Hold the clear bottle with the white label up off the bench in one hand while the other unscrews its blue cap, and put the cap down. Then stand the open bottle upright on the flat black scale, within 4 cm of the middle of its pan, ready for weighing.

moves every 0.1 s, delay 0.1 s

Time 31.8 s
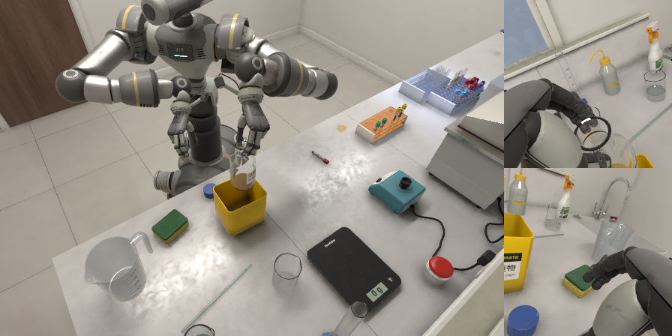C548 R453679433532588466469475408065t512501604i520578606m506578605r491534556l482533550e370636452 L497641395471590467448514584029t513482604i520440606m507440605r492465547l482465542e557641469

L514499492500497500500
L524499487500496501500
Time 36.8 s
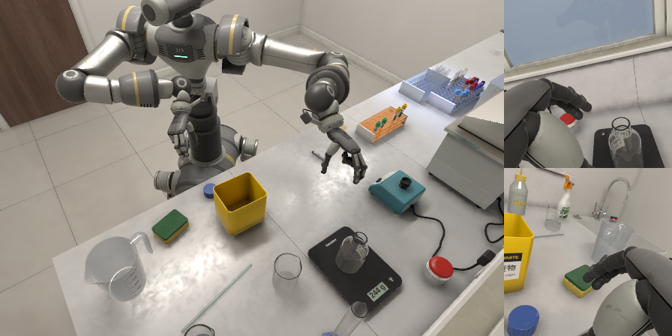C548 R453679433532588466469475408065t512501604i520578606m506578605r491534556l482533550e370636452 L557649382490586449418522553072t512503604i520418605m505418605r492466555l482467550e569637490

hold
hold
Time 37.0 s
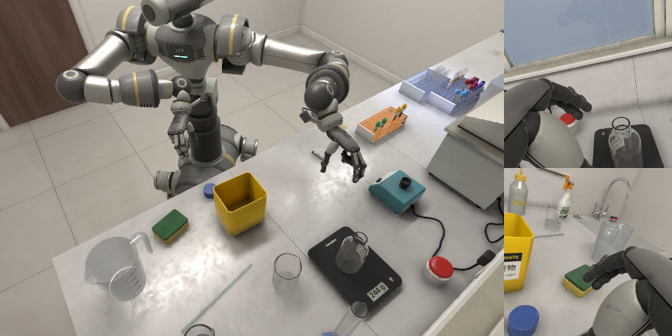C548 R453679433532588466469475408065t512501604i520578606m506578605r491534556l482533550e370636452 L558649382489586449418521553072t512503604i520418605m505418605r492466555l482467550e569637490

hold
hold
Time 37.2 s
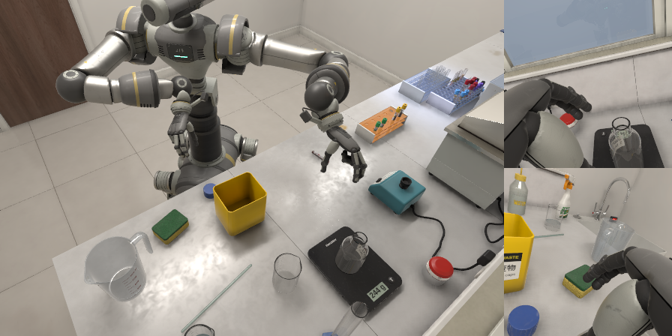C548 R453679433532588466469475408065t512501604i520578606m506578605r491534556l482533550e370636452 L558649382489586449418521553072t512503604i520418605m505418605r492466555l482467550e569637490

hold
hold
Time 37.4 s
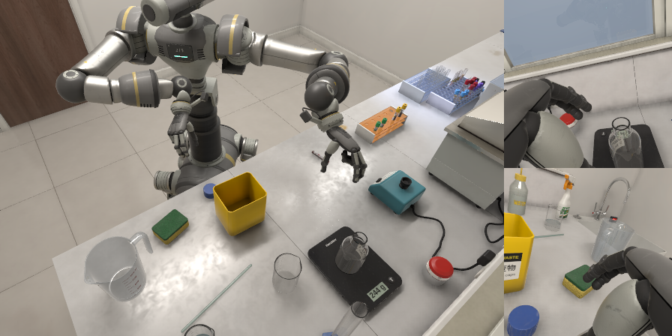C548 R453679433532588466469475408065t512501604i520578606m506578605r491534556l482533550e370636452 L558649382489586449418521553072t512503604i520418605m505418605r492466555l482467550e569637490

hold
hold
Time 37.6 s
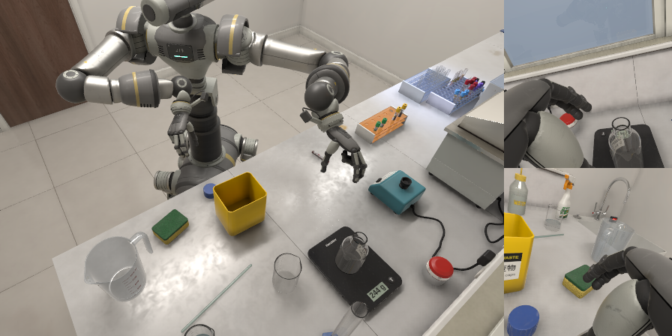C548 R453679433532588466469475408065t512501604i520578606m506578605r491534556l482533550e370636452 L558649382489586449418521553072t512503604i520418605m505418605r492466555l482467550e569637490

done
